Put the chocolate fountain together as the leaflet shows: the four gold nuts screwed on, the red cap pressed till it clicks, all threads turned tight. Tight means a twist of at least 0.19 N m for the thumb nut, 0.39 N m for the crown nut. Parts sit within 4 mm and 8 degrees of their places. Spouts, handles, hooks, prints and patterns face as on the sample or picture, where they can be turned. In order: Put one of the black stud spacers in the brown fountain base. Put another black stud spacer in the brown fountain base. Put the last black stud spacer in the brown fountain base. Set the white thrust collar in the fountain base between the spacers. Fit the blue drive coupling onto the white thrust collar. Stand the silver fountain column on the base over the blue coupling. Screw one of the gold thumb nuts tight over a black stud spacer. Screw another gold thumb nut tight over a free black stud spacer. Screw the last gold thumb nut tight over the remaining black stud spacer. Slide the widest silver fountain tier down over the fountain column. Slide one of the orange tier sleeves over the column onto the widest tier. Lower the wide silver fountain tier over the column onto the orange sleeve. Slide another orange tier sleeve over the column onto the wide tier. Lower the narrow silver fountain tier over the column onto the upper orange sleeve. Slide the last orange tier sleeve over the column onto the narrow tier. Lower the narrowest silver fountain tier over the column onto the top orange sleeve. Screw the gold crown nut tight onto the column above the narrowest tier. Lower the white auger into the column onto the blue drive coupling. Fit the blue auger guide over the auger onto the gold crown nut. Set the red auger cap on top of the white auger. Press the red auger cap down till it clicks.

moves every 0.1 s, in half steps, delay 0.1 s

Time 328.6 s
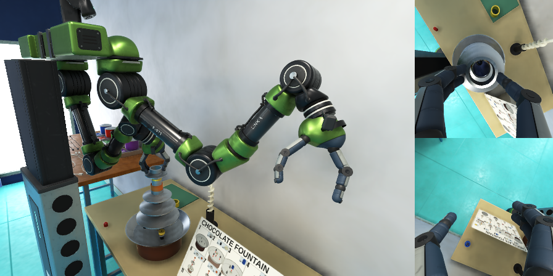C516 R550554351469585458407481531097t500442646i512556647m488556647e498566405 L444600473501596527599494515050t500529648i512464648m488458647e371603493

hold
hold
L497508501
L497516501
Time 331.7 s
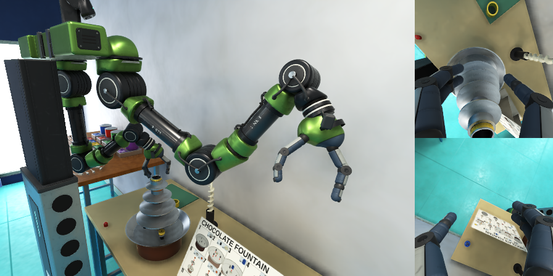C516 R549553351469585458407481531097t500442646i512556647m488556647e498566405 L440620503511599513599488512069t500544645i512457647m488457647e344609512

L520616633492466504500
L518618632490464503500
L518620632489464502500
L519622630487464502500
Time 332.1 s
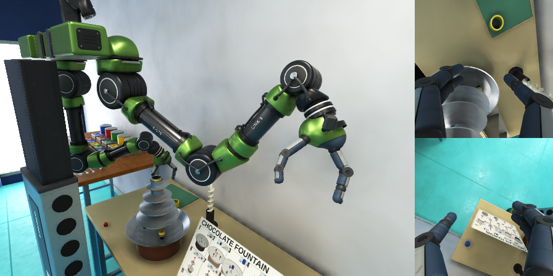C516 R550554350469585458407481531097t500442646i512556647m488556647e498566405 L444635521506599510596491527069t500544645i512458647m488457647e341609513

L520624628485466499500
L520626626484466498500
L518628621482466496500
L514628607482468496500
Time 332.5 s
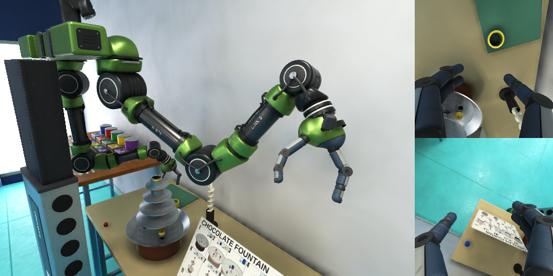C516 R550554351469585458407481531097t500442646i512556647m488556647e498566405 L447657543504600502588496547069t500544645i512458647m488457647e346609513

L509626586483470494500
L506608560487478495500
L503584533491486497500
L499552515
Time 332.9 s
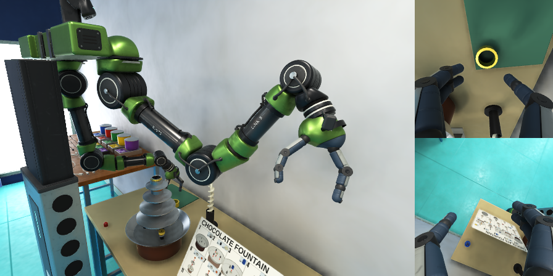C516 R550554351469585458407481531097t500442646i512556647m488556647e498566405 L449677558507600492579499561069t500544645i512458647m488457647e353609517

hold
L497510501501498498500
hold
hold
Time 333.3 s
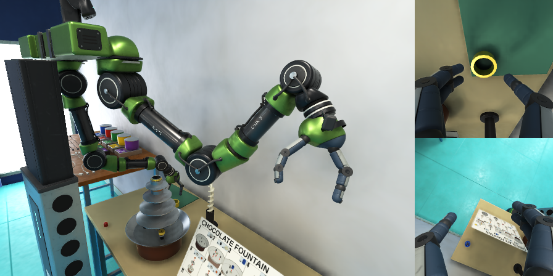C516 R550554351469585458407481531097t500442646i512556647m488556647e498566405 L450683560507599491578500563069t500544645i512458647m488457647e355608518

hold
L499512497t500496500i500504500m500504500
L499526497t500497500i500502500m500502500
L499542497t500492499i500506499m500506499
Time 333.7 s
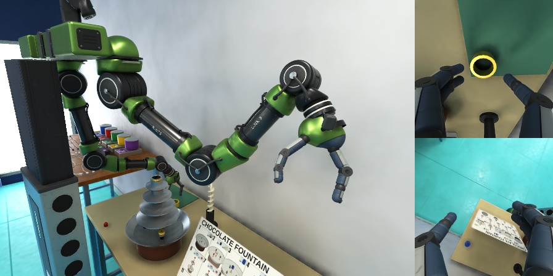C516 R550554351469585458407481531097t500442646i512556647m488556647e498566405 L450684560508599491577500564066t500543645i512459647m488458647e355608518

L499550497t500498500i500501500m500501500
L498548499t500492499i500506499m500506499
L498540499t500501500i500499500m500500501
L498526499
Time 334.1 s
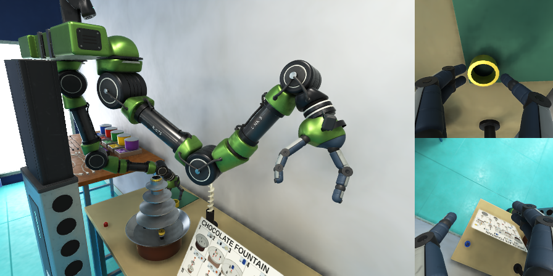C516 R550554351469585458407481531097t500442646i512556647m488556647e498566405 L450691559508599491577500563059t500538645i512462647m488461646e357608519

Li500498500m500499500
hold
hold
hold
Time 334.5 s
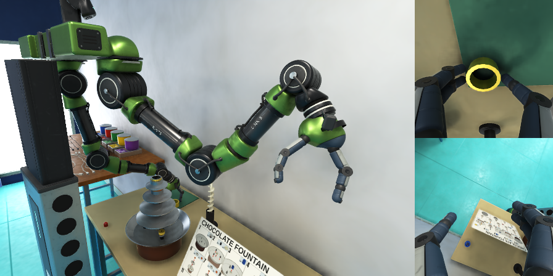C516 R550554351469585458407481531097t500442646i512556647m488556647e498566405 L450694559508599491577500564060t500539645i512461646m488462646e358608519

L497500501t500496500i500504500m500504500
L497502501t500495500i500505500m500505500
hold
Lt500496500i500505500m500505500
Lt500500501i500505500m500505500
L498496499t500497500i500502500m500502500
L498488499t500491498i500505499m500505499
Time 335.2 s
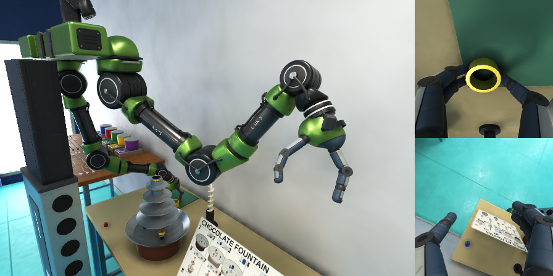C516 R550554351469585458407481531097t500442646i512556647m488556647e498566405 L450694559508599491577500563051t500535645i512466647m488467646e358608520

L498478499t500484496i500509498m500509498
L498470499t500484496i500511498m500511498
L498468499t500484497i500513498m500513498
L498474499t500485497
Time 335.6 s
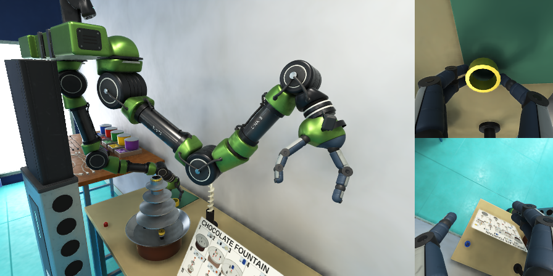C516 R550554351469585458407481531097t500442646i512556647m488556647e498566405 L450692559508599491577500564049t500533644i512466647m488467646e358608519

hold
hold
hold
hold
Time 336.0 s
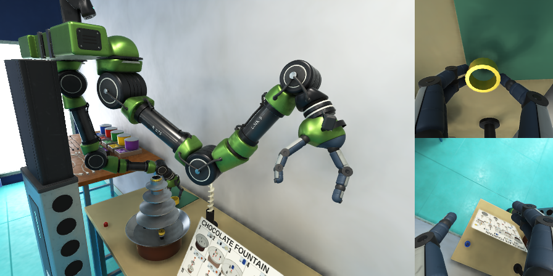C516 R550554351469585458407481531097t500442646i512556647m488556647e498566405 L450689559508599491577499563048t500533645i512467647m488467647e357608519

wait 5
R496494501 L498492499
R496480501e500482500 L498480499e502482501
R496462501e500464500 L498462499e502464501
R496442499e503446499 L498444499e502448501
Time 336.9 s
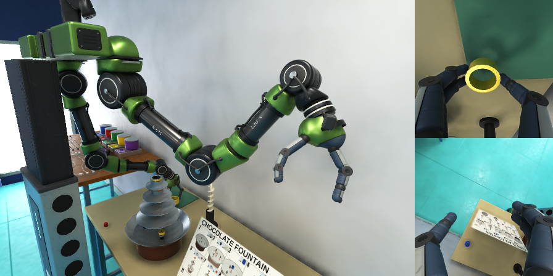C516 R550553351469585458407481531097t500442646i512556647m488556647e498565405 L450688559508599491577500564048t500533645i512467647m488467647e356608519

R496430499e505436498 L498430499e500442500
R496430499e504436499 L497432501e500442500
R496436501e503438499 L497436501e502442501
R496440501e500442500 L497440501e502442501
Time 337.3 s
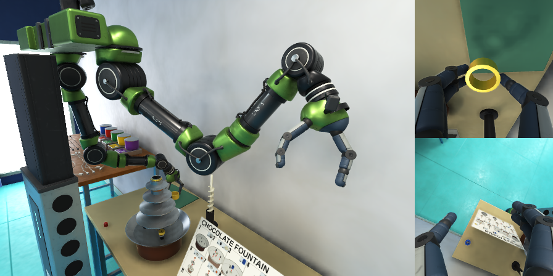C516 R550545351469585458407481531097t500442646i512556647m488556647e498556405 L450680559508599491577500564048t500533645i512467647m488467647e356600519

R496450501e497448501 L498448499e506442502
R496466501e495462502 Le506452502
R496482499 L496482499
hold
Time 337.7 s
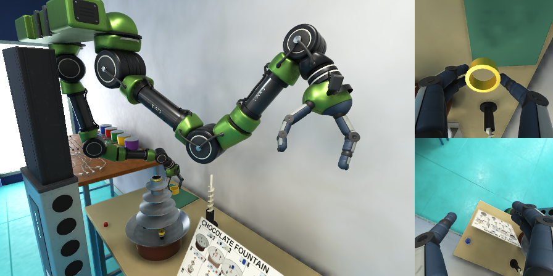C516 R550535351469585458407481531097t500442646i512556647m488556647e498548405 L450671559508599491577500564048t500533645i512467647m488467647e356591519

hold
hold
L498486489499500502500
L499470474
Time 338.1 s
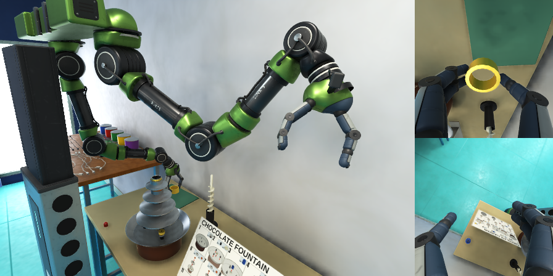C516 R550535351469585458407481531097t500442646i512556647m488556647e497547405 L450670559508599491577500563048t500533645i512467647m488467647e357589519

L499448451501498504500
L499426432500498506500
L498406412502496507500
L499392397501494509500
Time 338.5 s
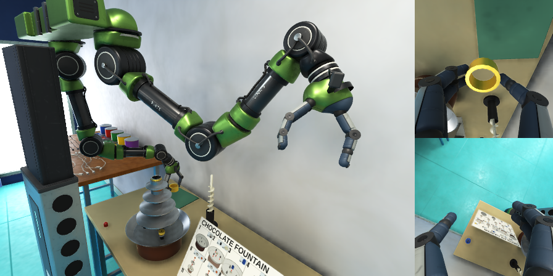C516 R550535351469585458407481531097t500442646i512556647m488556647e497547405 L450663552505599491577501564048t500533645i512467647m488467647e354590517

L498384389501494509500
L497380386501494509500
L495378383501494509500
L495378383502492507500
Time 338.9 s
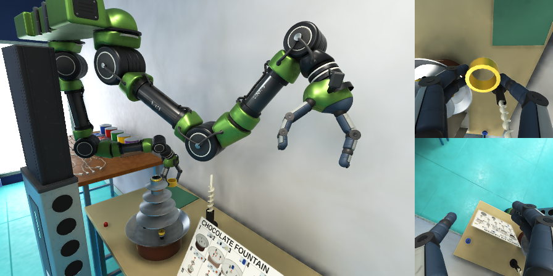C516 R550535350469585458407481531097t500442646i512556647m488556647e498547405 L450647537502600492575504566048t500533645i512467647m488467647e351590514

L493378383502492507500
L491378384502492507500
L489378383502492505500
L487380383502492505500
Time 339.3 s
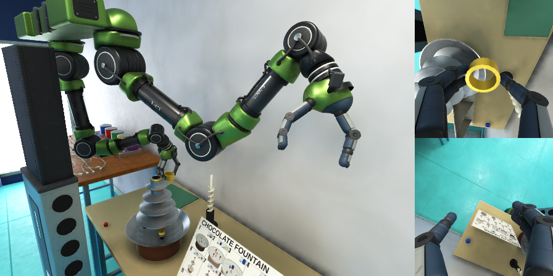C516 R550535351469585458407481531097t500442646i512556647m488556647e498547405 L450626517498600494572505570048t500533645i512467647m488467647e353590512

L486380380501492503500
L484382379500492500500
L482388374497492497500
L476400372496494494500
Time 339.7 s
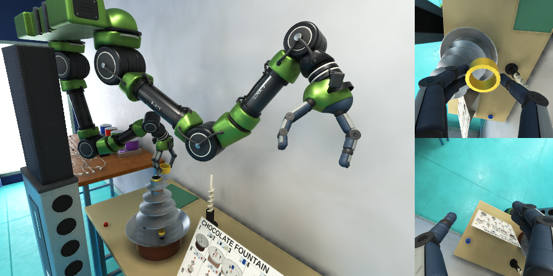C516 R550535350469585458407481531097t500442646i512556647m488556647e498547405 L448608499498600496568505573048t500533645i512467647m488467647e360589509

L473430375493494489500
L473464386491494484500
L479502418493494485500
L487526455
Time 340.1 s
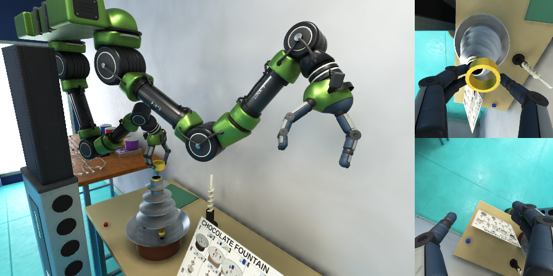C516 R550535350469585458407481531097t500442646i512556647m488556647e498547405 L445598480505600493566503575048t500533645i512467647m488467647e364588503

L492528482
hold
R497498501
hold
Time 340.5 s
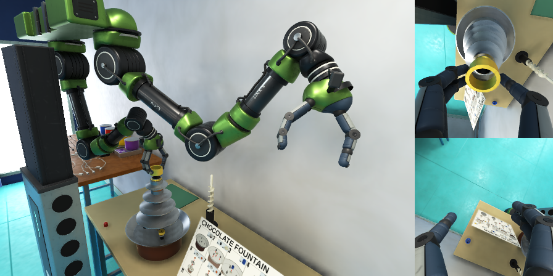C516 R549535351469585458407481531097t500442646i512556647m488556647e498547405 L444602476508599491565502576048t500533645i512467647m488467647e361588503

hold
hold
hold
hold
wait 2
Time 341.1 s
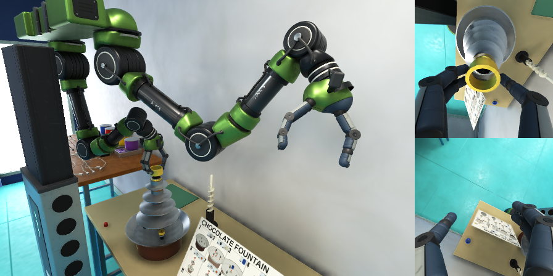C516 R550535351469585458407481531097t500442646i512556647m488556647e498547405 L444602476508599491565502576048t500533645i512467647m488467647e361588503

hold
L496506499
L496514499
L496520499
L496522501
L496522501
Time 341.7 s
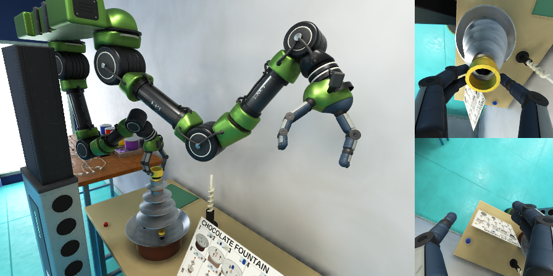C516 R550535351469585458407481531097t500442646i512556647m488556647e498547405 L444603476508599491565502576048t500533645i512467647m488467647e360588503

L496522501
hold
L496508499
hold
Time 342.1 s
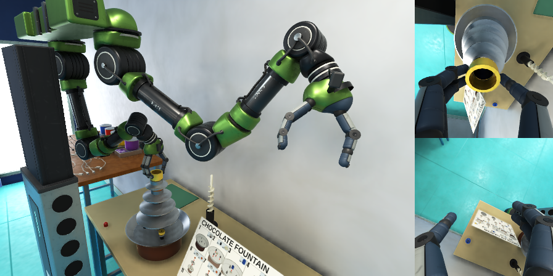C516 R550535351469585458407481531097t500442646i512556647m488556647e498547405 L444607476508599491565502576048t500533645i512467647m488467647e359589504

hold
L498502499500534500500i500514496m500514496
L498502499500570500500t500484497m500515496
L498502499500612500500i500515497
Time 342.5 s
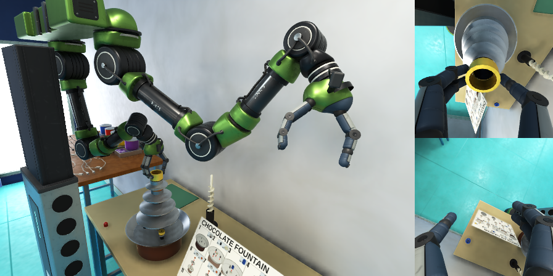C516 R550535351469585458407481531097t500442646i512556647m488556647e498547405 L444607476507599491570502571048t500533645i512467646m488468646e359589504

L498502499500634500500i500514497
L498502499498638499500
L500502500499626497500
L498502499499588497500
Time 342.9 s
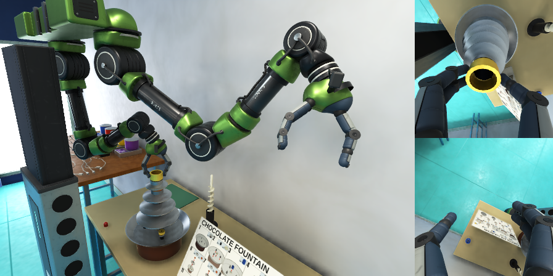C516 R550535351469585458407481531097t500442646i512556647m488556647e498547405 L444607476499599489599503512048t500533645i512467646m488468646e355590508

L498500499499552497500
L498500499498522499500
hold
hold
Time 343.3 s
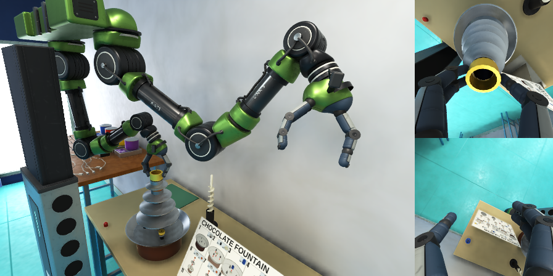C516 R550535351469585458407481531097t500442646i512556647m488556647e498547405 L444607475497599489598501482048t500533645i512467646m488468646e354590509

hold
L498502499t500487498i500510498m500511498
L498504499t500496499i500504499m500504499
Lt500501500i500499500m500499500
L498500499t500502500i500498500m500498500
L497494501t500503500i500497500m500497500
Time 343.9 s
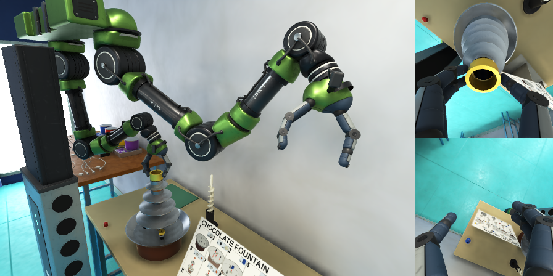C516 R550535351469585458407481531097t500442646i512556647m488556647e498547405 L444607475496599488598502482051t500534645i512466646m488466646e354590509

L497484501t500504500i500496500m500496500
L496472501
L496464499t500503500i500498500
L496472499
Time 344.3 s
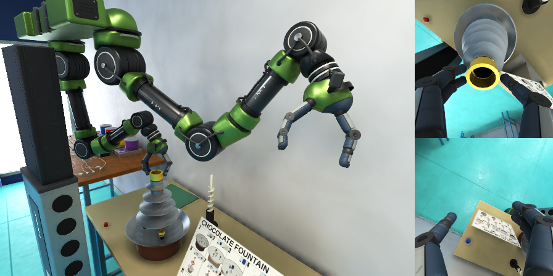C516 R550535351469585458407481531097t500442646i512556647m488556647e498547405 L444605476496599488598502482058t500538645i512462646m488463646e355590509

L496482499
hold
Lt500501501
hold
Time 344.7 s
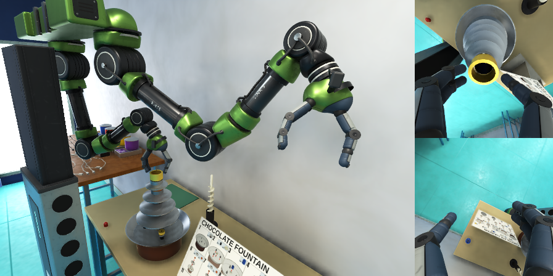C516 R550535351469585458407481531097t500442646i512556647m488556647e498547405 L444602475496599488598502482059t500539645i512462646m488462646e357589508

hold
L496496501507470498500t500495500i500505500m500505500
L494494500513440498500
L494492498520412499500t500495500
L495494496522398499500t500495500i500505500m500504500
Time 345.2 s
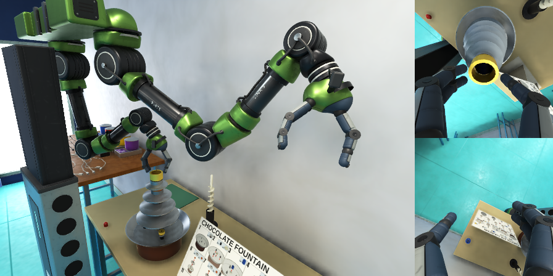C516 R550535351469585458407481531097t500442646i512556647m488556647e498547405 L444602476497599490599502488057t500538646i512464646m488464646e357589508

L497496497516390502500t500496499i500503500
L497500497510388502500t500487497i500509499m500510499
L498506499504390499500t500497499i500502500m500502500
L498510499503406499500t500490498i500508499m500508499
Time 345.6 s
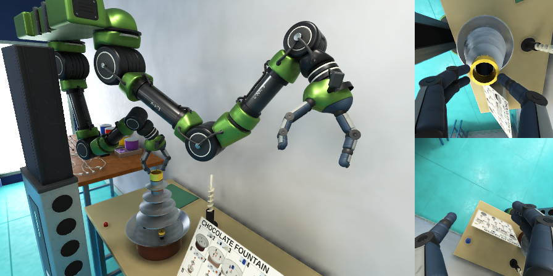C516 R550535350469585458407481531097t500442646i512556647m488556647e498547405 L443602475499600499588501548044t500530645i512469646m488470646e362588503

L497516501503468499500t500505502i500497501m500497501
L496520501500540500500t500506502
L496522501500596500500t500509503m500496501
L496520501499626502500t500510503m500498500
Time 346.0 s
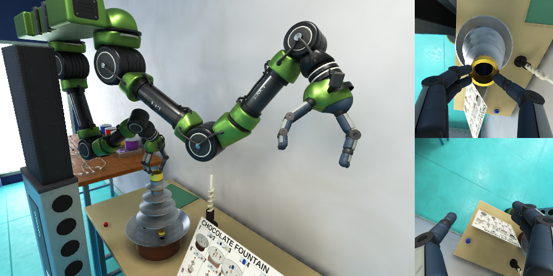C516 R550535350469585458407481531097t500442646i512556647m488556647e498547405 L444602475500600500571500571036t500525643i512471646m488471647e364587501

L497510501499636502500t500511503
L497500501499626502500t500512503
L499496502499558502500t500512503
L502494501497480501500t500512503
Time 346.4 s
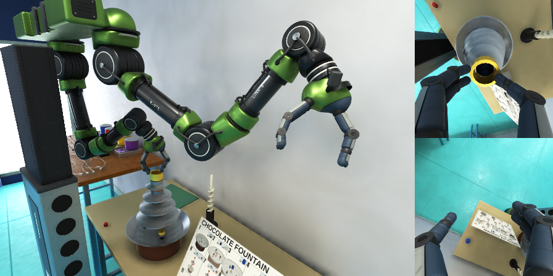C516 R549535351469585458407481531097t500442646i512556647m488556647e498547405 L443602475500600501599500512041t500528644i512469647m488469647e358589506

L500492500498414499500t500504501
L496494499498380499500t500497499
L496500499501368498500t500494499
L496506499501376498500t500494499
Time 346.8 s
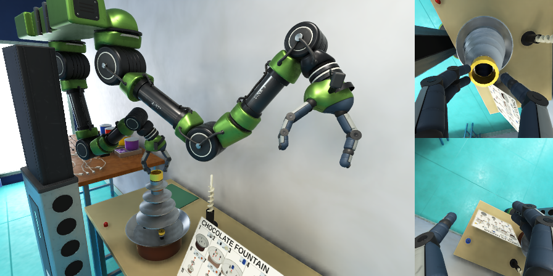C516 R550535351469585458407481531097t500442646i512556647m488556647e498547405 L444602476499600500596501527052t500538647i512469647m488469647e360589504

L498514499501444498500
L500520500501524498500
L497518501500590500500t500498499
L496512501500624500500i500501500
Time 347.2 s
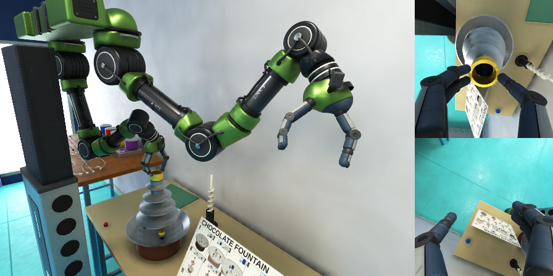C516 R550535350469585458407481531097t500442646i512556647m488556647e498547405 L444603475500600500569500572046t500533646i512469647m488469647e364587501

L496500501500636500500i500502500
L496482499499626497500t500491498i500506499m500506499
L496478499499558497500t500484497i500510498m500511498
L496478499499478497500t500477494i500515496m500517496
